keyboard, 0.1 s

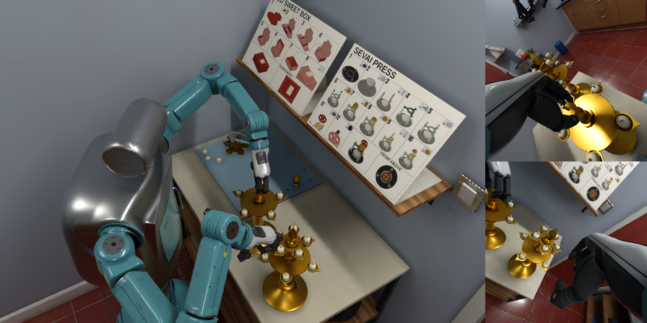R 38 929 583, 0 100 0, 92 0 39, 31, tips 16 15 107, 16 78 107, 6 43 74. L 49 1042 921, 0 100 0, -27 0 96, 25, tips 15 -26 124, 23 -65 126, 6 -67 125. Base. Camera 1347, 0 71 71, 100 1 0

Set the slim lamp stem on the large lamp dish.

R> x1 L> e11 x15
